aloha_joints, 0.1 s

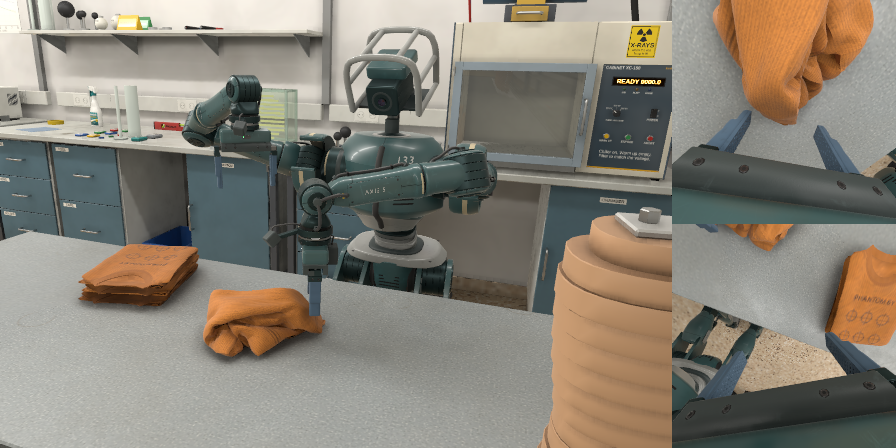R joints 127 61 -91 114 -60 111 -157, 343 -263 1045, 0 0 -100, 59 -81 0, 110. L joints 104 4 -106 70 109 -81 -3, 507 -26 862, 0 -1 -100, -91 -42 1, 88. Torso joints 262. Base. Camera 1359 322 1302, -90 -32 -29, -34 94 2
[1.820, 0.068, -1.850, 1.215, 1.905, -1.413, -0.051, 0.80, 2.217, 1.068, -1.585, 1.992, -1.039, 1.929, -2.748, 1.00, 0.262, 0.000, 0.000, 0.000]

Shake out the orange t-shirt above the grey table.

[1.780, 0.067, -1.874, 1.219, 1.876, -1.370, -0.047, 0.80, 2.216, 1.069, -1.586, 1.993, -1.039, 1.928, -2.748, 1.00, 0.263, 0.000, 0.000, 0.000]
